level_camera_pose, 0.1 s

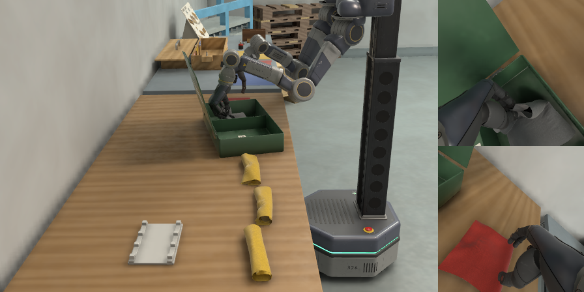R 47 645 2207, 0 100 0, -100 0 6, 60, tips 15 9 124, 24 84 125, 6 84 125, -10 40 66, -22 39 59. L 0 663 1919, 36 93 7, 92 -37 15, 0, tips 14 -38 125, 23 -50 125, 6 -50 127, -10 -43 56, -22 -42 51. Base. Camera 1542, -1 38 92, 100 4 0
R512661802500600500400500506060t500500500i500500500m500500500r500500500l500500500 L500666730536593507592463515000t500500500i500500500m500500500r500500500l500500500 B500500500

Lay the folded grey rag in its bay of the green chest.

L498665729529596505594471516000t505465482i496517492m498519488l501501501
